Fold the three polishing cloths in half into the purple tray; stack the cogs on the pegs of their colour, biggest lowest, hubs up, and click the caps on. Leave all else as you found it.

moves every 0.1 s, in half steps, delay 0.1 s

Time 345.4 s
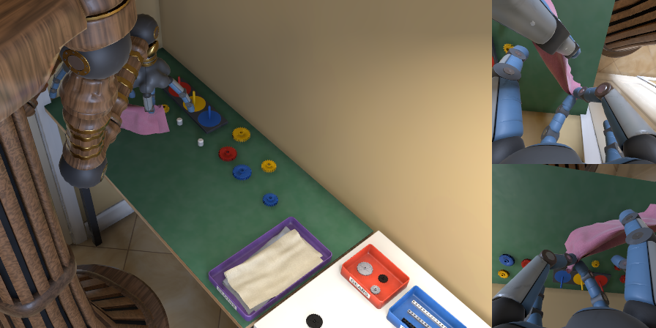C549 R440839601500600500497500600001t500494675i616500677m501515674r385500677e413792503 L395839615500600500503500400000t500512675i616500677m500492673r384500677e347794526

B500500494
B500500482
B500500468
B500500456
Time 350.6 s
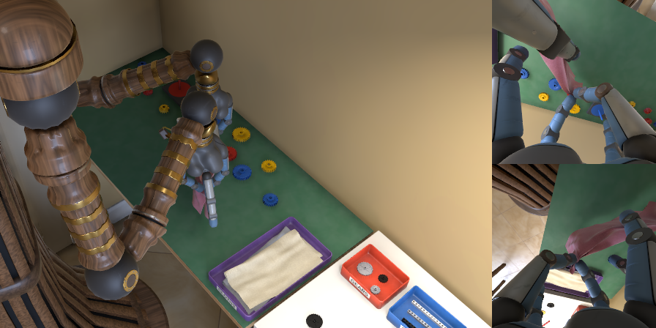C549 R481832521501600500597499525001t500494675i616500677m502515674r385500677e438794432 L484832567500600500403500476000t500511675i616500677m500492673r384500677e384796565

R502494468499524502500 L543494461498524499500
R502494468500524500500 L543492461496526498500
R502494468500524500500e500494473 L541492460498526499500
R503496466499524502500 L542494458498524499500
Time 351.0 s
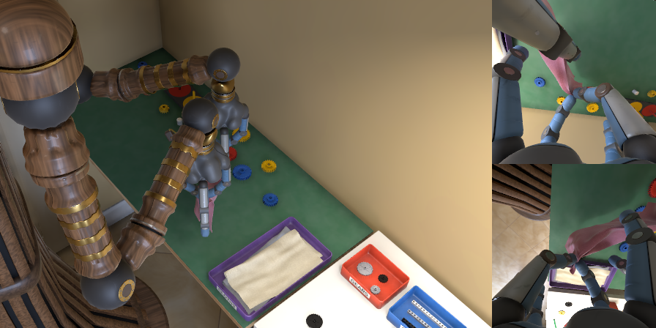C549 R482831514500600500600500505001t500494675i616500677m502515674r385500677e437793426 L494831558499600501400499495000t500511675i616500677m500492673r384500677e396793575

R507496466499524502500 L544496455499524497500
R512496466498524499500 L545496453497524496500e559476526
R514498467498522499500 L546496451496522498500
R514500467500520500500 L546498451498520499500
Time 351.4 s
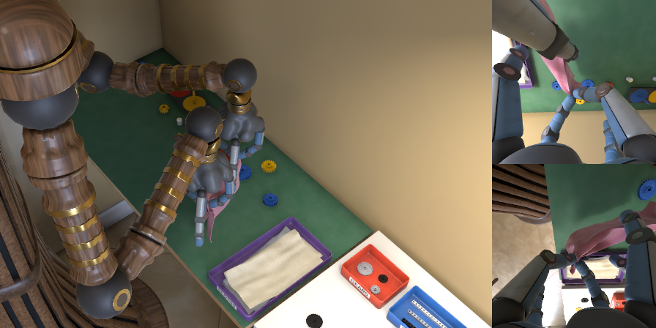C549 R484831507500600500599500488001t500494675i616500677m502515674r385500677e436791420 L503831549500600501401500512000t500511675i616500677m500492673r384500677e408788581

R514500467500522500500 L545498448498520499500
R516498468500522500500e494496484 L547498447498522499500
R516498468500520500500 L547498449499522497500
R518500467500520500500 L545498448497522496500
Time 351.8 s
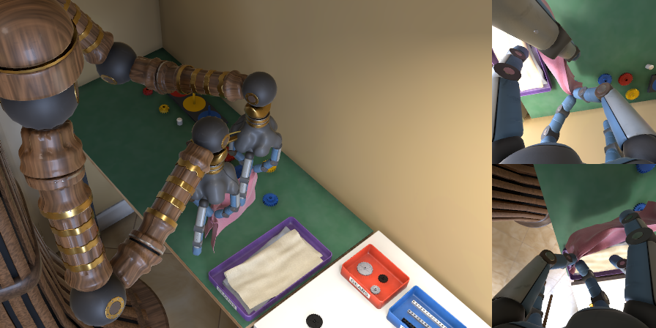C549 R488831499500600500595500470001t500494675i616500677m502515674r385500677e434790416 L516831536499600501405499530000t500511675i616500677m500492673r384500677e423781582

R518500467498520499500 L545498448496520498500
R521500466498518499500 L545500448498518499500
R524502467500516500500e495498491 L545502448499516497500
R525504466500516500500 L544502450497514496500
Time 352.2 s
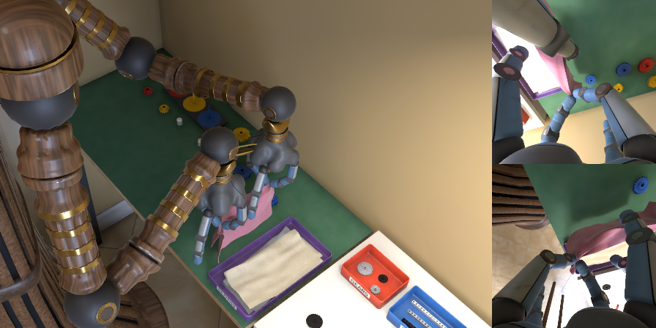C549 R493831491500600500590500456001t500494675i616500677m503515674r385500677e431790413 L526831524499600501410498544000t500511675i616500677m500492673r384500677e437774578

R525506466500516500500 L544504450497516496500
R527506466499514497500 L541506451499514497500
R525510466499508497500 L535510455498508499500
R521512470500504500500e502496492 L528510465498504499500
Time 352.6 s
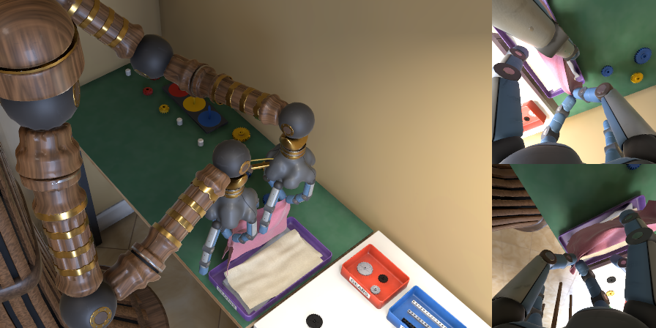C549 R500833483500600500585500447001t500494675i616500677m503515674r385500677e430789412 L536833513499600501415499553000t500511675i616500677m500492673r384500677e448765571

R517510479500502500500e505498494 L520510476499502497500
R511506487 L511506487
L502502496
hold
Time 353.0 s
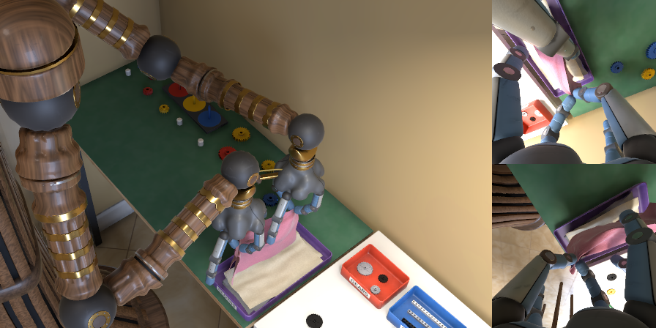C549 R504835479500600500584500446001t500494675i616500677m503515674r385500677e430789410 L540835508499600501416499554000t500511675i616500677m500492673r384500677e453761565

hold
hold
hold
hold
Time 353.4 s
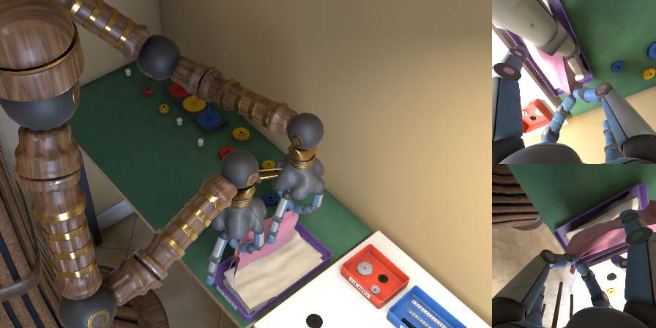C549 R504835479500600500584500446001t500494675i616500677m503515674r385500677e430789409 L540835508500600500416500554000t500511675i616500677m500492673r384500677e453761565

R496500503 L496500503
hold
hold
hold
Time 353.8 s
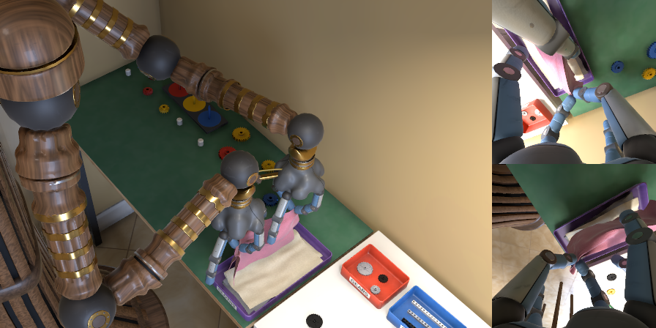C549 R504835479500600500584500446001t500494675i616500677m503515674r385500677e430789410 L540835508500600500416500554000t500511675i616500677m500492673r384500677e453761565

hold
hold
hold
hold
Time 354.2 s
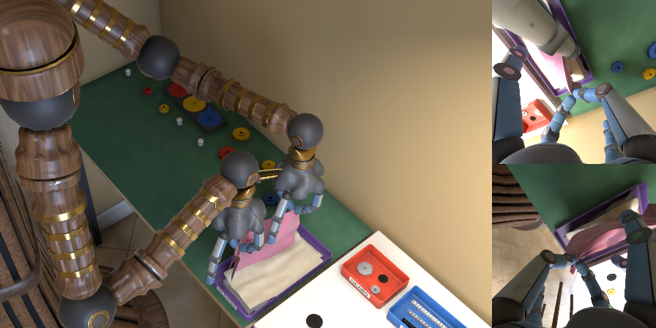C549 R504835479500600500584500446001t500494675i616500677m503515674r385500677e430789410 L540835508500600500416500554000t500511675i616500677m500492673r384500677e453761565

hold
hold
hold
hold
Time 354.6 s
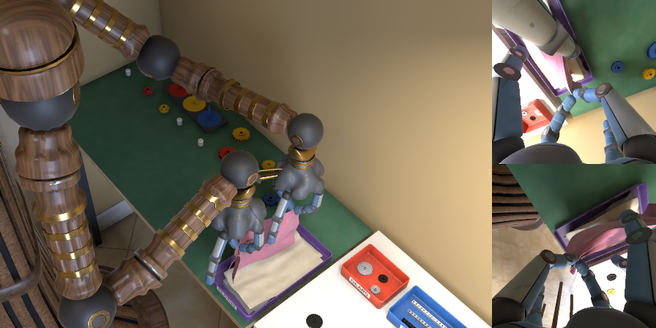C549 R504835479500600500584500446001t500494675i616500677m503515674r385500677e430789410 L540835508500600500416500554000t500511675i616500677m500492673r384500677e453761565

hold
Lm500506497
hold
Lt500495498
hold
Lm500505497
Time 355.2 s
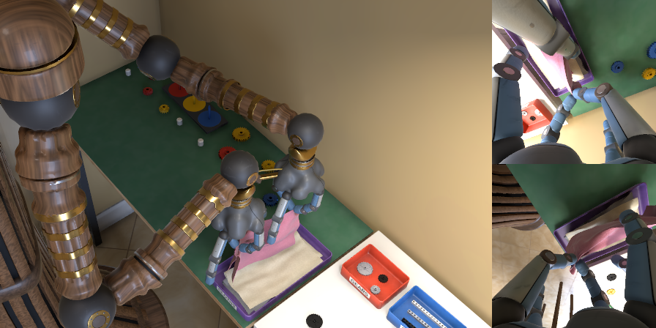C549 R504835479500600500584500446001t500494675i616500677m503515674r385500677e430789410 L540835508500600500416500554000t500510675i616500677m500494673r384500677e453761565

Lt500496498m500505497
hold
Lt500503504i530500481m500493506r470500480
Lt500502504m500494506
